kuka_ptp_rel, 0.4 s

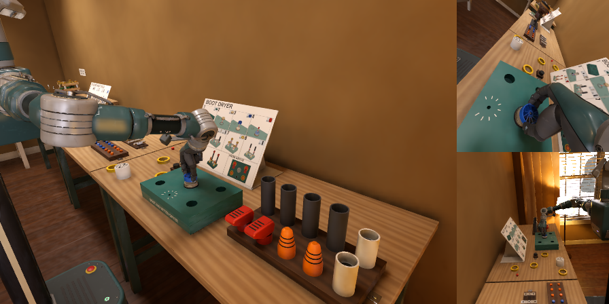R joints 68 86 -82 89 128 -68 -85, 423 -404 98, -1 1 -100, 25 97 1, 36, tips 15 20 124, 24 71 125, 6 71 125, -10 43 56, -22 42 51. Torso joints 610. Base. Camera -3 -1101 498, 60 70 -37, 74 -67 -5

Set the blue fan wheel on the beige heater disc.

PTP_REL {A1 -0.87, A2 -0.38, A3 -0.40, A4 -0.48, A5 0.28, A6 0.93, A7 -0.93}
GRIP(20.5)
